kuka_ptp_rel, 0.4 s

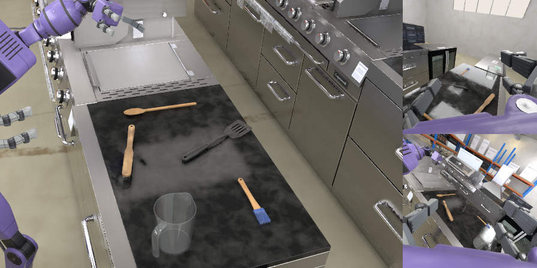R joints -21 102 58 135 -2 30 -85, 382 -73 446, 21 97 -15, 95 -16 28, 128. L joints -27 46 79 100 -40 69 -34, 278 608 359, 93 -36 -7, -30 -86 41, 128. Torso joints 482. Camera 1158 -778 1190, -30 72 -62, 90 43 6

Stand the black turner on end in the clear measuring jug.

R: PTP_REL {A1 0.04, A2 0.18, A3 -0.13, A4 -0.09, A5 0.20, A6 -0.03, A7 -0.22}
L: PTP_REL {A1 1.01, A2 1.64, A3 -1.38, A4 -0.90, A5 -1.00, A6 2.23, A7 -3.06}
L: GRIP(116.0)
